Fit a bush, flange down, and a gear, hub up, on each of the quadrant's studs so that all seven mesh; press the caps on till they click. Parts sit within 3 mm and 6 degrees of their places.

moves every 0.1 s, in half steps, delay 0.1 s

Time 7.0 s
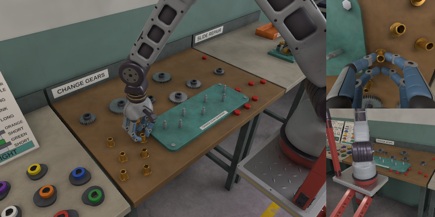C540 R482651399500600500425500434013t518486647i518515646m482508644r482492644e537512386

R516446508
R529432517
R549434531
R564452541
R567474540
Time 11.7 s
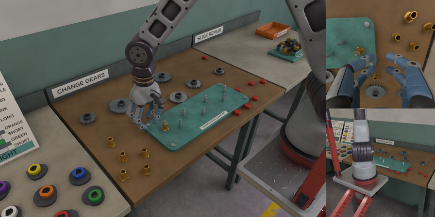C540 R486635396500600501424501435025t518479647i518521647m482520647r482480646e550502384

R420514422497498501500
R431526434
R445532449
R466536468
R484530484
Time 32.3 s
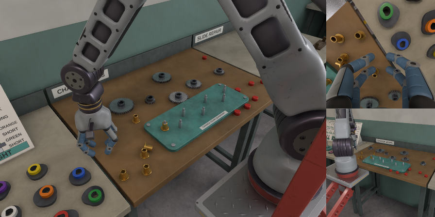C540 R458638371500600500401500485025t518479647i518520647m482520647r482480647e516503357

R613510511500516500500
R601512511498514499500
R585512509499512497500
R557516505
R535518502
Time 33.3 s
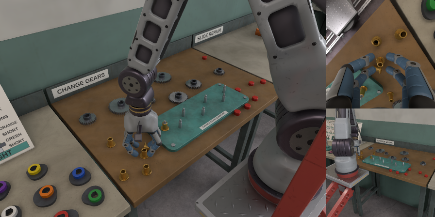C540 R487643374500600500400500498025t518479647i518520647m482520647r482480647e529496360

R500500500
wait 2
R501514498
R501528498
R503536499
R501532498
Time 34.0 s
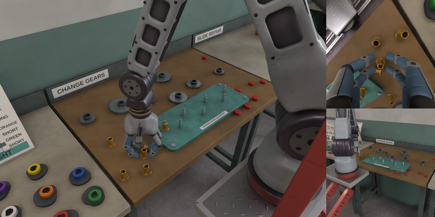C540 R487646374500600500400500498025t518479647i518520647m482520647r482480647e526498360

R500524500
R500512500
R500504500
R500502500
hold
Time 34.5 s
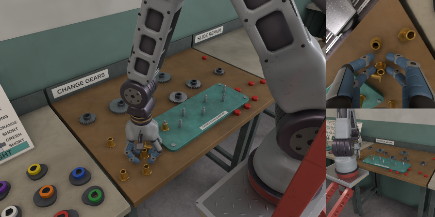C540 R487651373500600500400500498025t518479647i518520647m482520647r482480647e522500362

hold
Rm500497501r500503501
Rm500493498r500507498
Rr500507498
Rm500493498r500507498
Rm500493498r500507498
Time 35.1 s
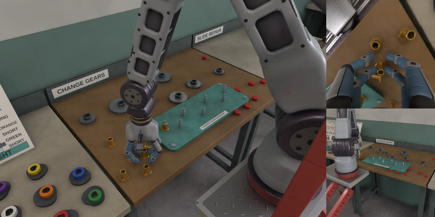C540 R487651374500600500400500498025t518479647i518520647m482516646r482484646e522501362

hold
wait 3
R499498497
R501496496
R501492491
R500486490
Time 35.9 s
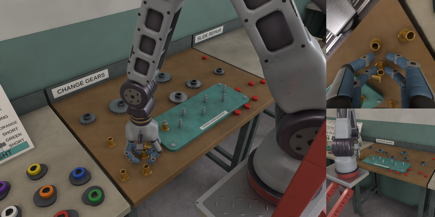C540 R487651373500600500400500498025t518479647i518520647m482515646r482485646e522500362

R500476493
R501464498500498500500
R509454508500494500500
R518450517500486500500
R535456534500478500500
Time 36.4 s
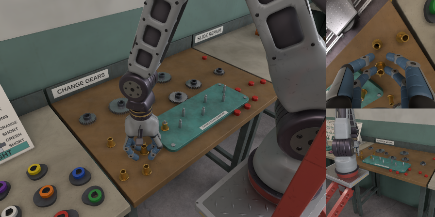C540 R488643372500600500400500497025t518479647i518520647m482515646r482485646e529496359

R548466547500470500500
R552478552501466498500
R550486548501464498500
R545490547503464499500
R545492547502464501500
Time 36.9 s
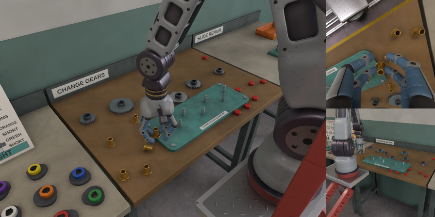C540 R499635383500600499404500471025t518479647i518520647m482515646r482485646e541491362

R546494546500464500500
R548496547501464498500
R550498551501464498500
R553502553501464498500
R551504549500470500500
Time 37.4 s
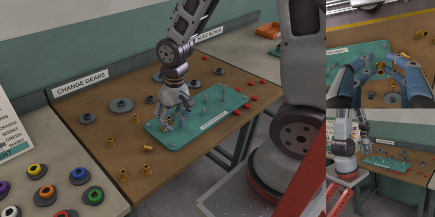C540 R511634395500600500418500442025t518479647i518520647m482515646r482485646e548489366

R544506542502476501500
R530508530503484499500
R517512518501492498500
R507510507
hold
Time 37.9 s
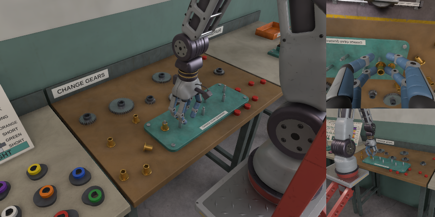C540 R520636405500600500430500428025t518479647i518520647m482515646r482485646e551490372

R500500500
hold
hold
R500500500
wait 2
R499502497
R501506496
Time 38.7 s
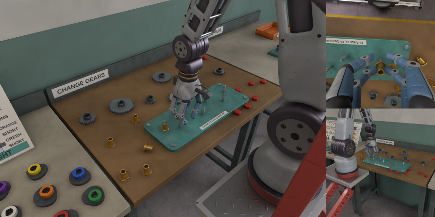C540 R521637405500600500430500428025t518479647i518520647m482515646r482485646e551490372

R501512496
R501516498
R500516500
R500514500
R500518500
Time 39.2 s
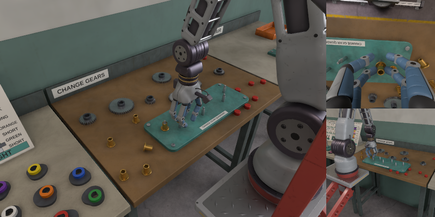C540 R521640404500600500430500428025t518479647i518520647m482515646r482485646e549491374

R500524500
R500528500
R500526500
R500520500
R500512500
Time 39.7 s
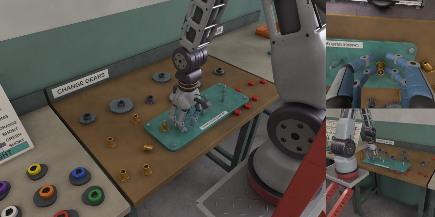C540 R521646404500600500430500428025t518479647i518520647m482515646r482485646e544495379

R500506500
hold
hold
Rt500505501i500504500m500503499r500497499
Rt500510497
Rt500511496m500503499r500497499
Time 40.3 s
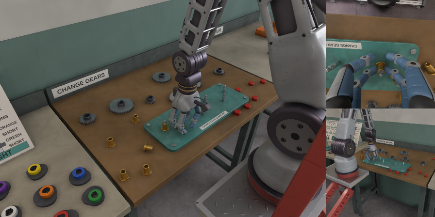C540 R521647404500600500431500428025t518480647i518521647m482515646r482485646e543496380

Rt500511496m500504500r500496500
Rt500509497m500506501r500494501
Rt500508498m500506502r500494502
Rt500508497
Rt500508498
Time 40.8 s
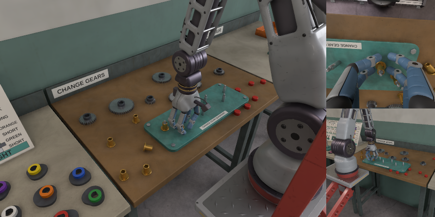C540 R521647404500600500431500428011t518497642i518524647m482522646r482478646e543495380

Rt500506498r500499500
hold
hold
R500484500
R498468499498498499500
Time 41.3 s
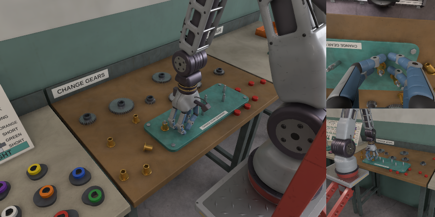C540 R521647404500600500430500428003t518505639i518524647m482524647r482476647e543495380

R493454493499492497500
R483452486498486496500
R467460473497478498500
R454474464497470498500
R450486459499464497500
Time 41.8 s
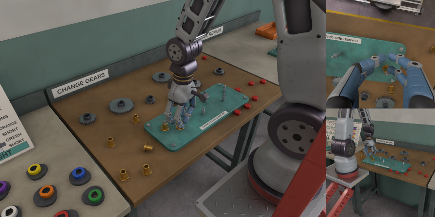C540 R516637401502600498440500420003t518505639i518524647m482524647r482476647e548491372

R452494460499464497500
R455502463497464498500
R455506463497464498500
R454512464498464499500
R454518464499466497500
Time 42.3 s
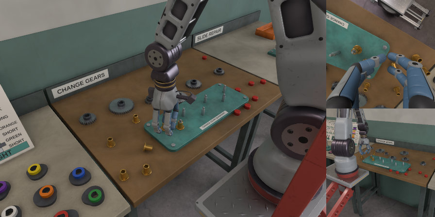C540 R504636391505600498468500405003t518505639i518524647m482524647r482476647e542491366

R459530465499468497500
R464538471499470497500
R478538483499478497500
R490532491498488499500
R497518498
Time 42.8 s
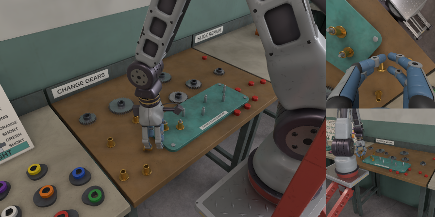C540 R496644384509600500493500400003t518505639i518524647m482524647r482476647e530496365

R500508500
hold
R500502500
hold
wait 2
R500508500
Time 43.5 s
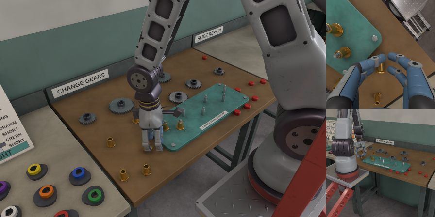C540 R496646384508600499493500400003t518505639i518524647m482524647r482476647e528498366

R500518500501500498500
R499524502
R499522502
R502518501
R500514500
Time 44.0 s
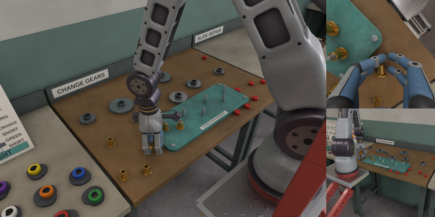C540 R495651384509600500493500400003t518505639i518524647m482524647r482476647e524501368

R500508500
hold
hold
Rm500497501r500504501
Rm500493498r500507498
Rm500493498r500507498
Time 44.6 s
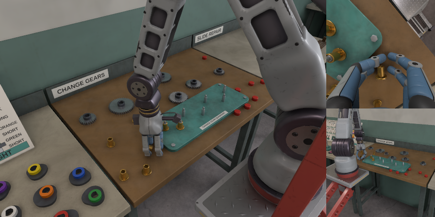C540 R496652384509600500493500400003t518505639i518524647m482523647r482477647e522502369

Rm500493498r500507498
Rm500493498r500507498
Rm500493498r500507498
Rm500493498r500507498
hold
